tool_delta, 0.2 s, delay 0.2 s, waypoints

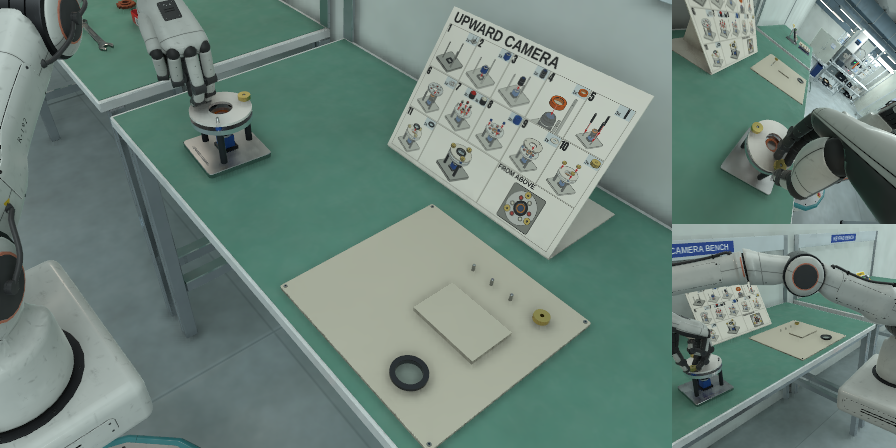R -277 600 1038, 1 100 0, 53 0 -85, 13, tips 19 49 176, 33 83 178, 8 84 178, -15 61 79, -31 59 72. Camera 720, 0 68 73, 100 0 0

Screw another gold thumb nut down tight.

R501501501500499509487t507539483i496483493m500482492r500500500l501499500
